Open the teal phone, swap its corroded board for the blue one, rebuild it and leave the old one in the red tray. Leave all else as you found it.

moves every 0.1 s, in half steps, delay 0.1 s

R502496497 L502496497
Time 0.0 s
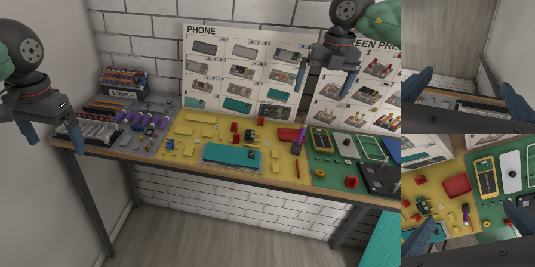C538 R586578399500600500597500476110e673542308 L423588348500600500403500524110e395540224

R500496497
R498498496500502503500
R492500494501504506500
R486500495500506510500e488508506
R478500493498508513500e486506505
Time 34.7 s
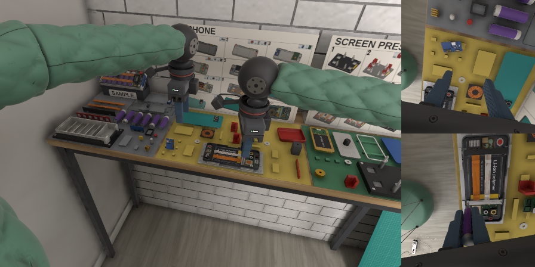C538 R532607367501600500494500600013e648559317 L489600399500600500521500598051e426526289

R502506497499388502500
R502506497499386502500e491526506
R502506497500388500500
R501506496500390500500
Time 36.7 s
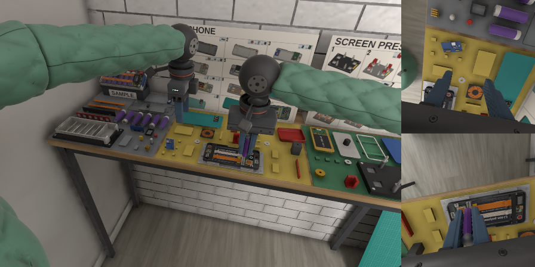C538 R533606366501600500404500528013e649564318 L489600399500600500521500598051e426526289

R500498497500608500500
R501496498500608500500e488492499
R501496498500608500500
R503494500500610500500
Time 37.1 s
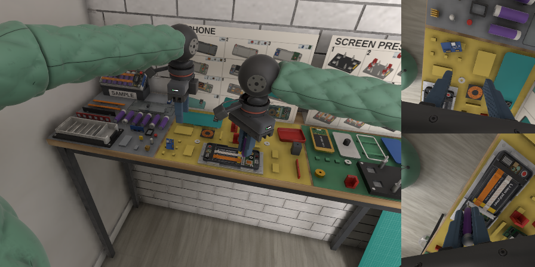C538 R532606367500600500463500593013e649560317 L488600399500600500521500598051e426526289

R501496498500612500500e486490499
R501496498500610500500
R501494498500608500500
R502496497500608500500e488492499
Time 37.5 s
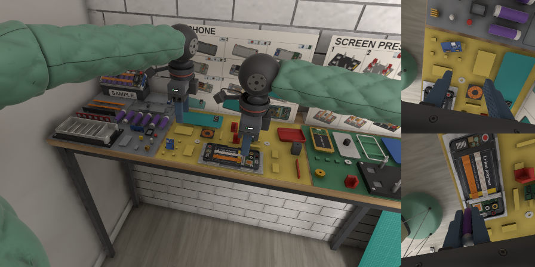C538 R532606367500600499543500590013e648557316 L488600399500600500521500598051e426526289

R502496497500608500500
R502496497500610500500e488482496
R501494498502610501500
R501494498502612501500
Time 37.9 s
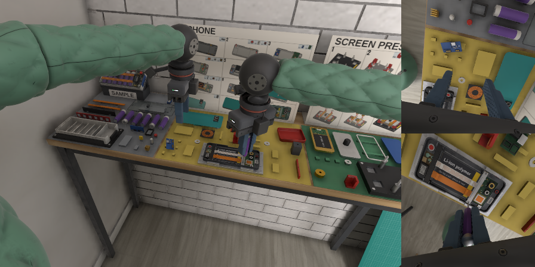C538 R532605367500600500595500530013e649551315 L488600399500600500521500598051e426526289

R502496497500608500500e487488498
R504496498500608500500
R502496497500610500500e484480495
R502496497500606500500
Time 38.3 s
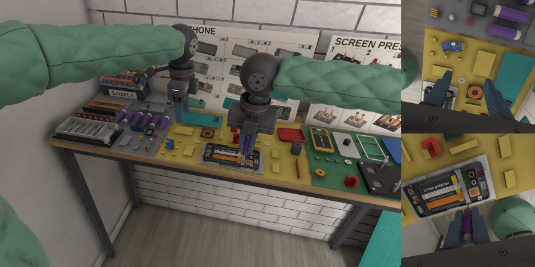C538 R533605367500600500588500452013e648546313 L489600399500600500521500598051e426526289

R502494497502568501500
R501496498502526501500
hold
hold
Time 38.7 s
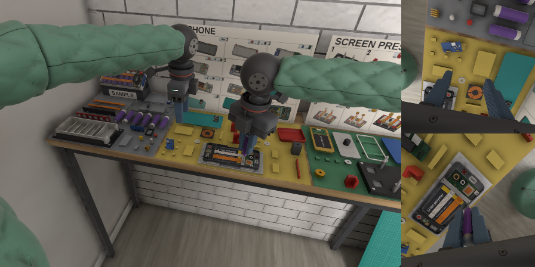C538 R533605367500600501569501427013e648543313 L489600399500600500521500598051e426526289

R501502496500512500500
R501508496500524500500e486506502
R502506497500518500500
R502502497
